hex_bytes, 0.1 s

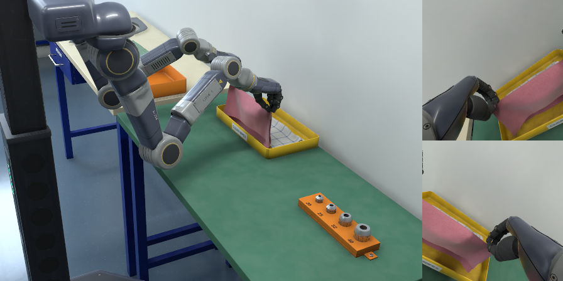R 196 716 1540, 26 96 13, 85 -29 43, 0, tips 16 44 122, 23 54 125, 6 53 124, -10 43 56, -22 42 51. L 93 715 1742, 25 96 13, -86 28 -43, 0, tips 16 -47 120, 24 -53 125, 6 -51 122, -10 -43 56, -22 -42 51. Base. Camera 858, 1 48 88, 100 -2 0

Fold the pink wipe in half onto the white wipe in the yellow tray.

80184B8BD800800800FFF8008008008008008008008008008008008008008008007FD7B48BD80A800801FFF800800800800800800800800800800800800800800800800800800
